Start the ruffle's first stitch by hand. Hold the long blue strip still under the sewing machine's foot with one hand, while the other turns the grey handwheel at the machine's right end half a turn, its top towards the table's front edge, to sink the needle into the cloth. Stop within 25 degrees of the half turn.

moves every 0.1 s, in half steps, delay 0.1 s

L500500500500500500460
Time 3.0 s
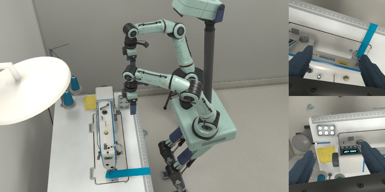C545 R489783602500600500523500403094e554743634 L491797532500600500523500403094e563747512

R499502502498502499500 L502504496500500500460
R496508505495504498500 L503510488499500502460
R489518510485510494500 L507522475499502506460
R483528514476516489500 L511536459498502510460
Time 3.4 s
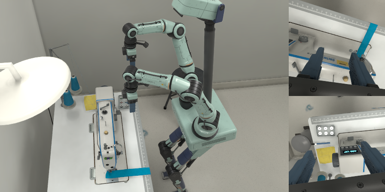C545 R489784602502600497521497402094e554743634 L492799530499600500523500403021e565747511

R474540519466524483500 L516552439498502514479
R468550523459530480500 L518566425497502516500
R461558524455534478500 L519574419496504518500
R457560523453534477500 L519580417496504518500
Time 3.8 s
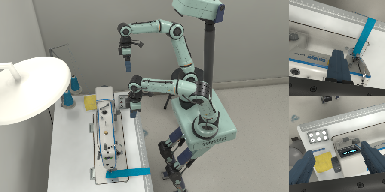C545 R484792606511596473503473404094e550745636 L495809518490599498521501402000e574745505

R456560520451534476500 L517582416496504520500
R454560519451534476500 L515584417496504520500
R453560517451536476500 L510586419496504520500
R452560514451536476500 L506588422496504520500
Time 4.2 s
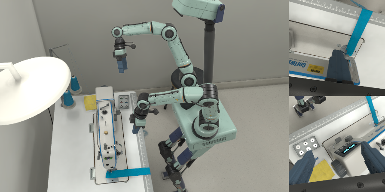C545 R476802609515582444478448418094e542749638 L497824504478597496519500402000e581744501

R452560509451536478500 L503592425497504521500
R449560506451536478500 L498594429497504521500
R447560505451536476500 L492598433496504520500
R448560503451534476500 L485600439496504520500
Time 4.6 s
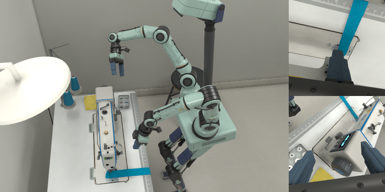C545 R467813611510559420454431444094e531758642 L497841491466594495516501401000e580745499

R449560502451534476500 L476600446496504520500
R450556500453534477500 L472598455496504518500
R452550499459530480500 L467586466496504518500
R460542497465526485500 L468574479498504514500
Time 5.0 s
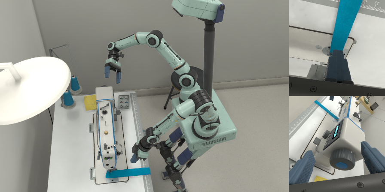C545 R458823611499533406436428475094e522769647 L493858482456589494514500401000e569751496

R470530498474518489500 L473554488499502513500
R481520498484512493500 L481536494
R489512500491506496500 L488518497
R496506500496504498500 L494508499499500502500
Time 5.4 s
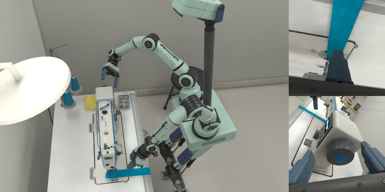C545 R454827611492521403430429490094e519775649 L489866481451587494513500401000e562755494

hold
hold
hold
R491508490494494499500 L489512500
R482518481487486499500 L478524499
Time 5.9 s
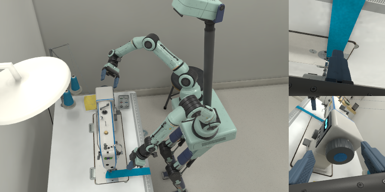C545 R454828611491521403430429491094e519775649 L488866481450587494513500401000e561756494

R471530467479480497500 L470538498
R466534459476476496500 L470544498
R473530453476476496500 L479542497
R483522455479478497500 L487536499
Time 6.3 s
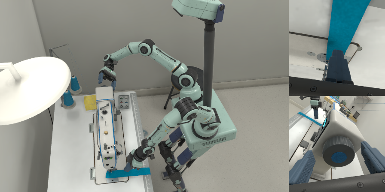C545 R449833605504509400430429491094e509792648 L484873481451587494513500401000e554761493

R492512464486486498500 L495524498
R498504475489490500500 L498516499
R499500487
hold
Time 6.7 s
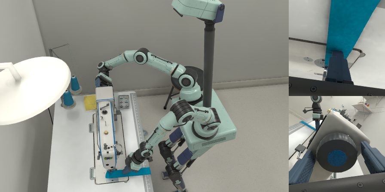C545 R447835599513500401430429491094e505800645 L482876480450586494513500401000e552763493

L500508500
hold
hold
hold
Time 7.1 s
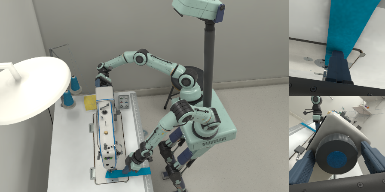C545 R447835599513500401430429491094e505800645 L482876480450586494513500401000e552763493

R500500500501500498460
R500500500501500498460
R500500500500500500460
R500500500500500500490
R500500500499500506490
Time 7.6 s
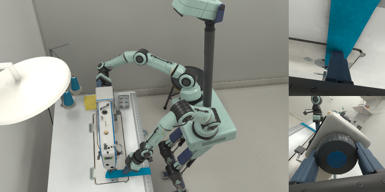C545 R447835599513500401430429491073e505800645 L482876480450586494513500401000e552763493

R500500500499500517490
R500500500496500540500
R500500500492500567500
R500500500487500593500
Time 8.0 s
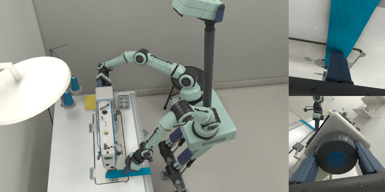C545 R447835599513500401445417493073e505800646 L482876480450586494513500401000e552763493

R500500500485500614500
R500500500484500624500
R500500500484500631500
R500500500483500632500
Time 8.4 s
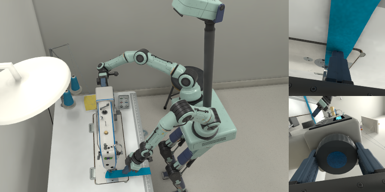C545 R447834599514499401513401503073e506801647 L482876480450586494513500401000e552763493

R500500500485500633500
R500500500485502633500
R500500500485502633500
R500500500485502633500e501498507
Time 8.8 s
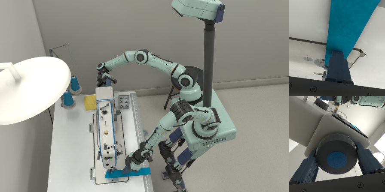C545 R447834599514499401580441512073e507803650 L482876480450586493513500401000e552763493

R500500500485502633500
R498500499483502632500
R500500500484502631500
R500500500485502618500
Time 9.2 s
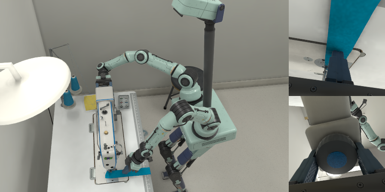C545 R447835599514499401597518514073e507804651 L482876480450586493513500401000e552763493

R500500500487502604500
R500500500489502578500
R500500500493502556500
R500500500496502533500
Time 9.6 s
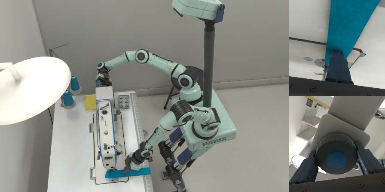C545 R447835599514500401575565511073e508805652 L482876480450586494513500401000e552763493

hold
hold
hold
hold
R500500500500502500521
